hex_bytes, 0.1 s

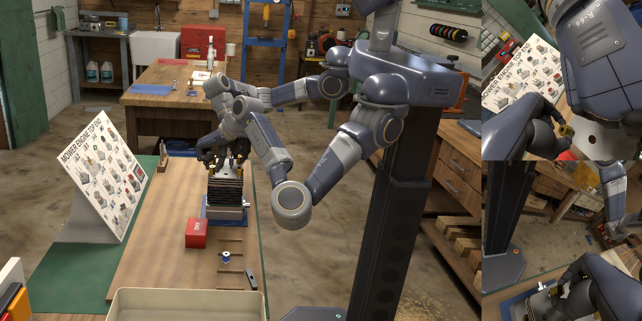R 25 525 1204, 0 100 0, 64 0 -77, 7, tips 15 31 125, 15 63 126, 6 43 74, -9 40 65, -22 39 59. L -55 525 1118, 0 100 0, 87 0 -50, 7, tips 15 -32 124, 16 -63 125, 7 -43 73, -10 -40 65, -22 -39 59. Base. Camera 722, 2 41 91, 100 -6 0

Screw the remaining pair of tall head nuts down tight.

7FA8048017FD7FF819FFF8088327E980C7C67E98038037E57FA7FF7F18068007F28008008007F77FE813FFF800800800800800800800800800800800800800800800800800800
